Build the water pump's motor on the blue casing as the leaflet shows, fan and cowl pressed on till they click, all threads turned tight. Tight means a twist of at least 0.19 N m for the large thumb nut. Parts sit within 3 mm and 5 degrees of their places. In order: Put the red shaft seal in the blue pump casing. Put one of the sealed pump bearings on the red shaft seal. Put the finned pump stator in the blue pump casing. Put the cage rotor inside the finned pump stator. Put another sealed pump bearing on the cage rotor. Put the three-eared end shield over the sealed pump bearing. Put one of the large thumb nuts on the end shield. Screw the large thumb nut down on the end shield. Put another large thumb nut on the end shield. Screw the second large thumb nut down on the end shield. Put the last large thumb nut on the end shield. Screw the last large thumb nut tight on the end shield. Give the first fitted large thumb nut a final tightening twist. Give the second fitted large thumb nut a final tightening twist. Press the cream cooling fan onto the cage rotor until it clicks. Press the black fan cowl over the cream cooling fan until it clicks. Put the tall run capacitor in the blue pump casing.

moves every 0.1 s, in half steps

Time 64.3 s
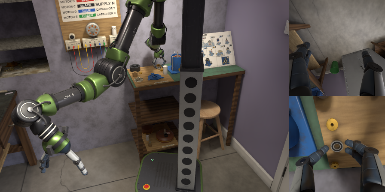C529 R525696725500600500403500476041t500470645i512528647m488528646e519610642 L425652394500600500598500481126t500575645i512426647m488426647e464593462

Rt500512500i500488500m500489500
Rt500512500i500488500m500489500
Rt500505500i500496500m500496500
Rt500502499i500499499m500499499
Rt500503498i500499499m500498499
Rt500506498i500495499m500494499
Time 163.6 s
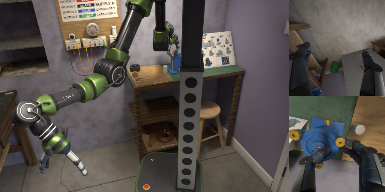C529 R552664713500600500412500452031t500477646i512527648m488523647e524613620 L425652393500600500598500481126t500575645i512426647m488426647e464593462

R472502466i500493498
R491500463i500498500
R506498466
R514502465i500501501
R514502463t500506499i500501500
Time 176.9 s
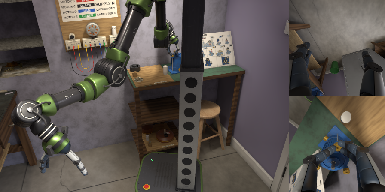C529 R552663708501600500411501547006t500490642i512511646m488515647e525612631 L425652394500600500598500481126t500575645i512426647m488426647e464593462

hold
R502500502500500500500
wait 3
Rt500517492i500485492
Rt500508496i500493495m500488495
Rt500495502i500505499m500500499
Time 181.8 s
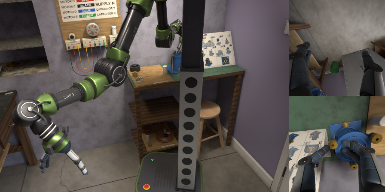C529 R576663716500600501402500480032t500473647i512522647m488521647e529612631 L425652394500600500598500481126t500575645i512426647m488426647e464593462

R499506458t500505499m500502500
R517504469500500500500t500507498m500501500
R544504482t500508498
R552500505t500506498
R537500526t500501500m500499500
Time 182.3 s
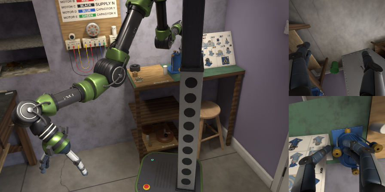C529 R580664710500600501402501480027t500478645i512522647m488523647e529612628 L425652393500600500598500481126t500575645i512426647m488426647e464593462

R515502540t500498501
R502500548
R497500553m500493499
R495500550t500499500m500491498
R490498526i500497499m500492498
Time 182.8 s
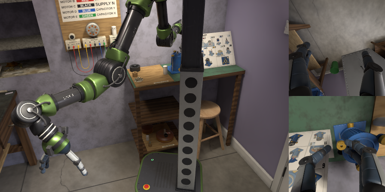C529 R581664718500600500402500480033t500477646i512529648m488524647e531611635 L424652393500600500598500481126t500575645i512426647m488426647e464593462

R486500490i500492498m500497499
R487502470i500491497m500501500
R491500473i500492498
hold
Ri500500501
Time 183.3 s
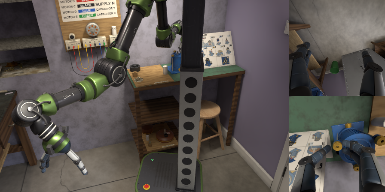C529 R579664716501600501402501480028t500476646i512520646m488522646e530612632 L425652394500600500598500481126t500575645i512426647m488426647e464593462

Ri500502501
hold
hold
Rt500502500i500498500m500499500
Rt500510500i500490500m500491500
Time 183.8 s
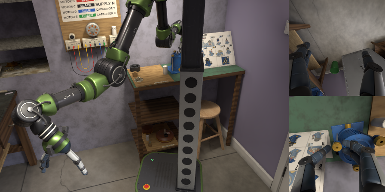C529 R579664715500600501402501480028t500476646i512522647m488522646e529612632 L425652394500600500598500481126t500575645i512426647m488426647e464593462

Rt500512500i500489500m500489500
Rt500506500i500499500m500495501
Rt500507497i500496498m500498499
Rt500516491i500489494m500490495
Rt500525486i500481491m500483491
R500502500500520500500t500523487
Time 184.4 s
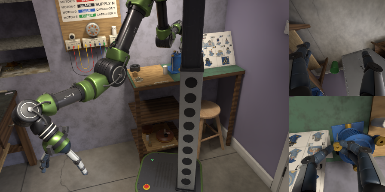C529 R579663716501600501402501480013t500485644i512515646m488515646e530612632 L425652394500600500598500481126t500575645i512426647m488426647e464593462

R500502500500548502500t500522489i500481492m500482492
R500506500498572502500t500516492i500483493m500485494
R500506500498584502500t500517492
R500506500498590502500t500518492i500482493m500484494
R500506500498590500500
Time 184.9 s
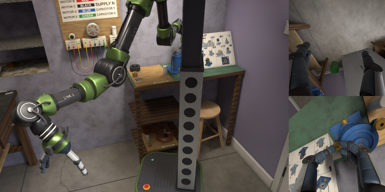C529 R579663715500600501403500524007t500489642i512513646m488513645e532610639 L425652394500600500598500481126t500575645i512426647m488426647e464593462

R500506500498592500500
R500506500500590500500
R502506500500572502500
R502506500500544502500
hold
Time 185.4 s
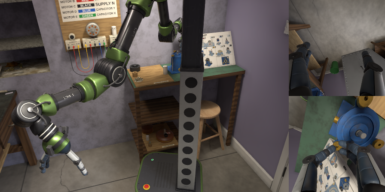C529 R579663715501600501428500570007t500489642i512513646m488513646e535607647 L425652394500600500598500481126t500575645i512426647m488426647e464593462

hold
hold
hold
R502502502500500500500
hold
hold
hold
R502500502500500500500
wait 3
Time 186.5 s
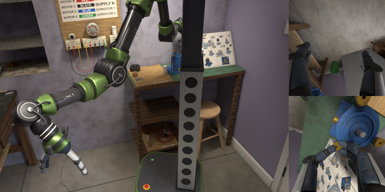C529 R579663715501600500430501571007t500489643i512513646m488513646e535607648 L425652394500600500598500481126t500575645i512426647m488426647e464593462

Ri500483492m500485493
Rt500514494i500487494m500489495
Rt500501499i500498498m500499498
Rt500490502i500507500m500507500
Rt500488503i500509501m500509501
R502502500t500486503i500511501m500510502
Ri500506501m500505501
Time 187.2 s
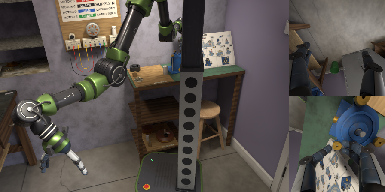C529 R579663716501600500430500571027t500477645i512522646m488521646e535607648 L425652394500600500598500481126t500575645i512426647m488426647e464593462

Rt500497500i500502500
R502500500500498500500t500501500
R502502500500472502500
R500506500500434502500
R500506500500402502500
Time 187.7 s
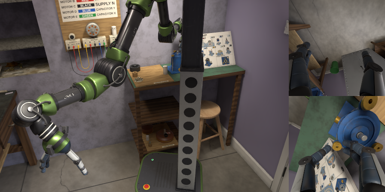C529 R579663716500600501417499556028t500477645i512523647m488522646e534608646 L425652394500600500598500481126t500575645i512426647m488426647e464593462

R500504500500388500500
R502500500500410498500
hold
hold
hold
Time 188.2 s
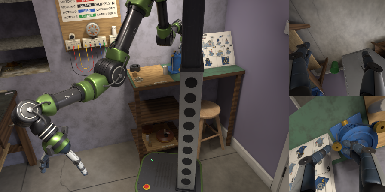C529 R579663715500600500401500512028t500477645i512523647m488522646e531610637 L425652394500600500598500481126t500575645i512426647m488426647e464593462

R502502500500498500500
hold
hold
Rt500507500i500493500m500494500
Rt500508500i500494500
R502500502t500509497i500494498m500494498
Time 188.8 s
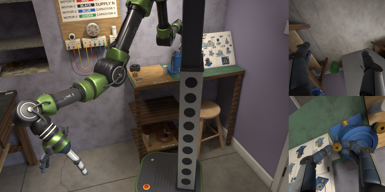C529 R579664715500600500401500511021t500481646i512519647m488518646e531611637 L425652394500600500598500481126t500575645i512426647m488426647e464593462

Rt500499500i500496500m500496500
Rt500499500i500496501m500499501
Rt500503499i500499500m500499500
Rt500515495i500492497m500492497
Rt500521491i500489494m500487494
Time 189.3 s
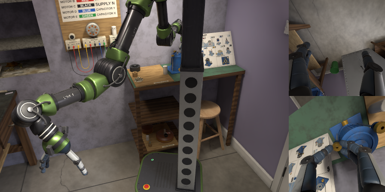C529 R579664715500600500401500512015t500483645i512515646m488515646e531611637 L425652394500600500598500481126t500575645i512426647m488426647e464593462

R502502502500510500500i500488495
R500502500500532500500t500520490i500486494m500486494
R500504500500556500500t500513495i500489496m500490496
R500506500500574502500m500490496
R500506500500582502500t500511495i500489496
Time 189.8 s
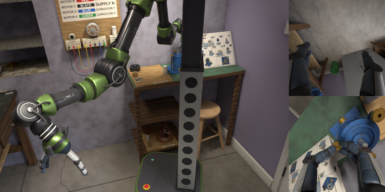C529 R579663716501600501408500540007t500489642i512514645m488513645e532609641 L425652394500600500598500481126t500575645i512426647m488426647e464593462

R500506500498584502500t500512494i500488495m500489496
R500506500498574500500
R500506500498550500500t500514493i500487494m500488495
hold
R500506500500512502500t500516492i500486494m500487494
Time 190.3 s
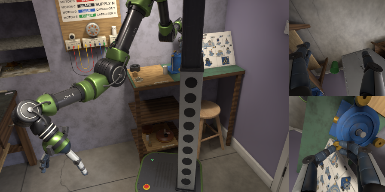C529 R579663715501600500430500571007t500489642i512513645m488513645e535607648 L425652394500600500598500481126t500575645i512426647m488426647e464593462

hold
Rt500517491i500485493m500486494
R502500502500500500500
hold
hold
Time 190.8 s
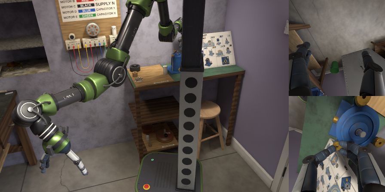C529 R579663715501600501430500571007t500489642i512513645m488513645e535607648 L425652394500600500598500481126t500575645i512426647m488426647e464593462

hold
R502500500500500500500
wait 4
Rt500515492i500486494m500487494
Rt500506497i500494497m500495498
Rt500493502i500505500m500505501
Rt500487503i500509501m500510502
Rt500486504i500510502m500511502
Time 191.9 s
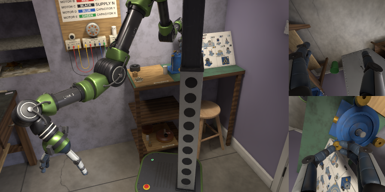C529 R579663715501600501430500571014t500485643i512516645m488516645e535607647 L425652394500600500598500481126t500575645i512426647m488426647e464593462

Rt500487503m500508501
Rt500496501i500503501m500503500
hold
R502492502500502502500t500502500
R500472500500504502500
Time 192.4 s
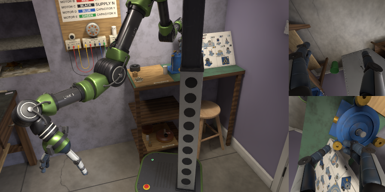C529 R579663715501600501430500571031t500475646i512523647m488523646e535607648 L425652394500600500598500481126t500575645i512426647m488426647e464593462

R497458505500498502500
R492456510500484500500
R486466515498470500500
R481478520498460500500
R480488522500456500500
